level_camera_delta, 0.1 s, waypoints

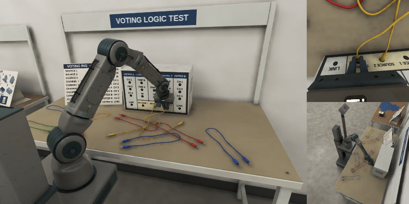R 59 495 1082, 14 86 48, -96 0 28, 10. Base. Camera 544, -2 39 92, 100 4 0

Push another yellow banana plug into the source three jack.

R503500512501499500490 B500500500
